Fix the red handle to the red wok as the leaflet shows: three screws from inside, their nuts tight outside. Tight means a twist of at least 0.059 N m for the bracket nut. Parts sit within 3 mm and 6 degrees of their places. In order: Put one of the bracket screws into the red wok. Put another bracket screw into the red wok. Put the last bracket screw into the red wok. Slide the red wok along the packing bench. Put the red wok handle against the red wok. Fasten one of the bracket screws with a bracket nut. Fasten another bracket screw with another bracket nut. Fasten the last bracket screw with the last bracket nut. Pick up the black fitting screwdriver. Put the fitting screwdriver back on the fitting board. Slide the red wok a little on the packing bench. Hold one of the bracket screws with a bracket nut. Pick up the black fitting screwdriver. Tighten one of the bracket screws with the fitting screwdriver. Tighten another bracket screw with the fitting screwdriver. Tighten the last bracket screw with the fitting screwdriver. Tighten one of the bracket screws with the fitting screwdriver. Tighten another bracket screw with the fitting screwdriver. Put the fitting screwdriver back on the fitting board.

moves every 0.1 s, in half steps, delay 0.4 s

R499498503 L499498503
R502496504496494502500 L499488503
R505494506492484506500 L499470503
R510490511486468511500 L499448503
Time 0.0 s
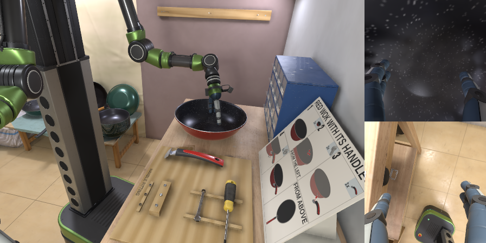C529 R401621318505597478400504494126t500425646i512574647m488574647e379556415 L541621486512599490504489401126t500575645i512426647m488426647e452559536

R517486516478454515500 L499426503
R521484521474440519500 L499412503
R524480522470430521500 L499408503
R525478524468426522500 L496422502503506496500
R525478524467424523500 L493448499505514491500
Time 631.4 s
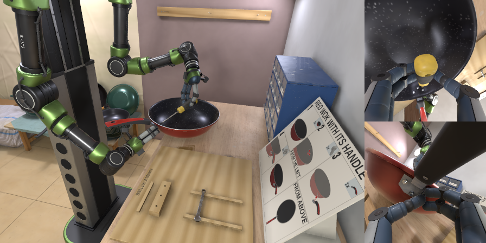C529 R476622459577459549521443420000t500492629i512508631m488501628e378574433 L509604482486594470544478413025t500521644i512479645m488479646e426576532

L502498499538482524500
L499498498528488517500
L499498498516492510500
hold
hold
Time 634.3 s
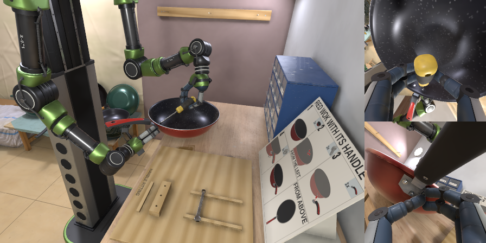C529 R476622459577459549521443420000t500492629i512508631m488501628e378574433 L508604482461592507561532427025t500521644i512479645m488479646e447577527

L495500498
L495500498
hold
hold
hold
L496498500491504495500
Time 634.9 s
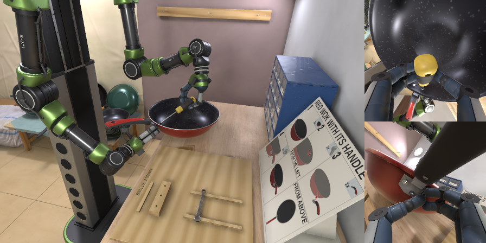C529 R476622459577459549521443420000t500492629i512508631m488501628e378574433 L508604481460592507562532428025t500521644i512479645m488479646e447577527

L494498501484508490500
L493498503472514483500
L494498505464518475500
L494498505459520475500
L495498504462518476500
L496498502474512484500
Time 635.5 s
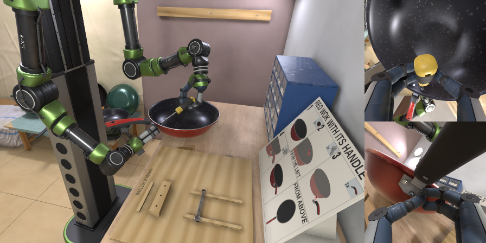C529 R476622459577459549521443420000t500492629i512508631m488501628e378574433 L507604481462593504561528426025t500521644i512479645m488479646e445577528

hold
L498498501494502496500
L498500501
hold
hold
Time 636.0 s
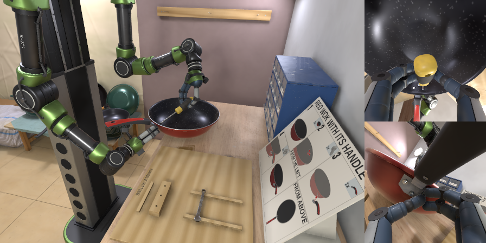C529 R476622459577459549521443420000t500492629i512508631m488501628e378574433 L507604481477596485554500416025t500521644i512479645m488479646e433577532

L496498502493504495500
L496498502484508490500
L495498503474512484500
L495500503465516479500
L495500503464518475500
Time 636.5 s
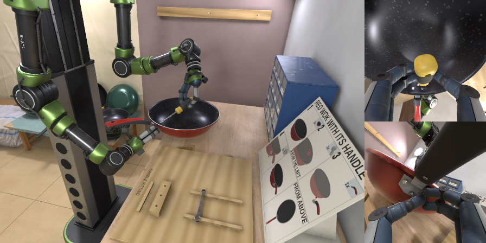C529 R476622459577459549521443420000t500492629i512508631m488501628e378574433 L507604481478596483553497415025t500521644i512479645m488479646e432577533

L495500503465516477500
L496498502474512484500
hold
hold
hold
